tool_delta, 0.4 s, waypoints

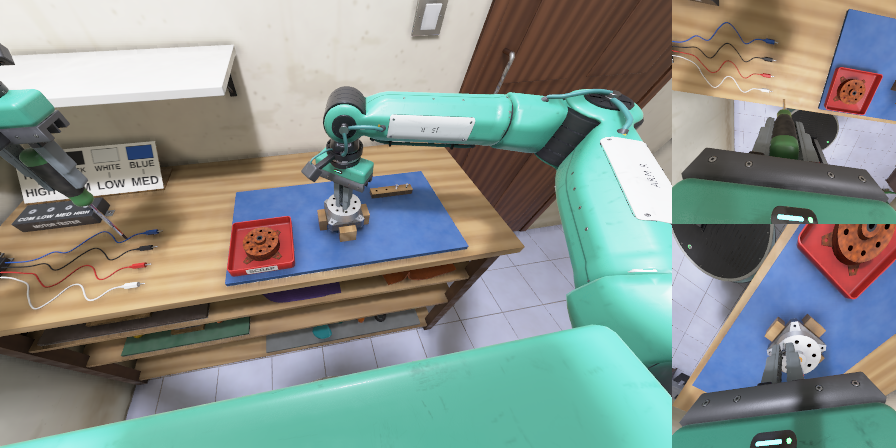R 17 410 409, 0 100 0, -86 0 50, 8. L -418 247 294, 0 100 0, 99 0 16, 29. Base. Head -10 50. Camera 548, 0 77 64, 100 0 0

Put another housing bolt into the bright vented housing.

R516523515500500509492 L500500500500500500471 B500500500
